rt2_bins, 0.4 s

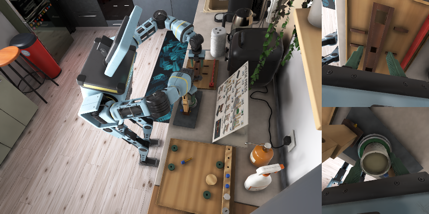R 480 8 983, 0 -1 -100, 71 -70 1, 65. L 526 307 975, 0 -1 -100, 99 -12 0, 57. Base. Camera 570 -783 2028, -21 55 -81, 98 12 -17

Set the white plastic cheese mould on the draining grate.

0 128 128 126 126 128 128 68 128 128 128 128 128 128 122 128 128 128
